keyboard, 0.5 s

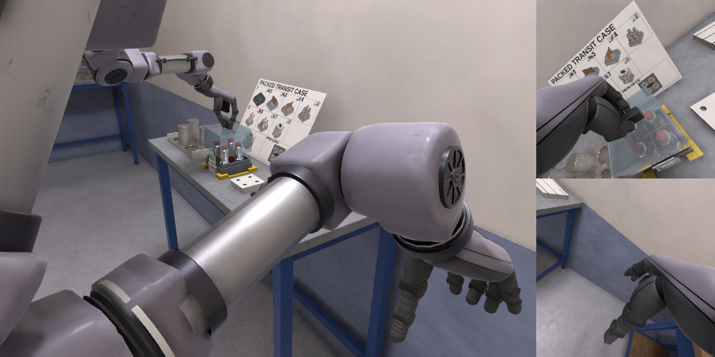R 183 305 331, 0 100 0, 85 0 53, 96, tips 15 -12 123, 26 105 124, 5 106 125, -16 106 122, -40 102 103. L -145 331 1255, 4 100 2, -84 4 -54, 10, tips 15 -35 124, 22 -59 126, 5 -59 125, -12 -43 55, -28 -41 51. Base. Camera 501, -1 40 92, 100 1 0

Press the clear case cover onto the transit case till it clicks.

L> f10 w1 l1 x10
